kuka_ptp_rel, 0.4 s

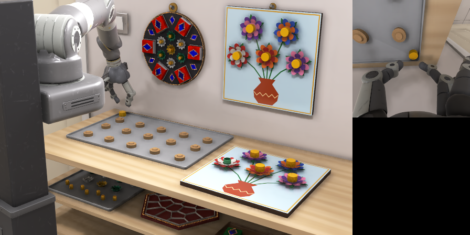R joints -34 80 17 43 -45 52 -55, 706 498 880, 28 8 -96, -11 99 5, 40, tips 0 -33 176, 30 125 157, 0 30 178, -30 122 159. Torso joints 903. Base. Camera -680 -1134 1527, 69 65 -32, 69 -72 1

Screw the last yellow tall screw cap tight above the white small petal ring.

PTP_REL {A1 -1.23, A2 4.55, A3 0.09, A4 -7.07, A5 0.21, A6 2.44, A7 -2.44}
GRIP(40.1)
